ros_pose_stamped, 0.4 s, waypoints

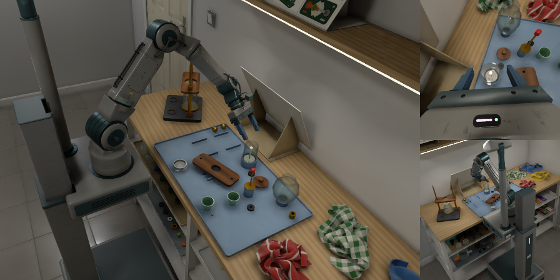R 621 -122 178, 22 -63 -74, -94 -34 0, 76. Base. Camera -140 -964 1024, 43 65 -63, 86 -51 7
pose: {position: {x: 0.6207, y: -0.1219, z: 0.1776}, orientation: {x: 0.764, y: -0.536, z: 0.293, w: 0.208}}
gripper: {position: 0.0760}
base: {forward: 0.0000, left: 0.0000, turn_left: 0.000}

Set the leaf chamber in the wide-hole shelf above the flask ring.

pose: {position: {x: 0.6263, y: -0.1357, z: 0.1676}, orientation: {x: 0.766, y: -0.533, z: 0.295, w: 0.206}}
base: {forward: 0.0001, left: 0.0000, turn_left: 0.000}
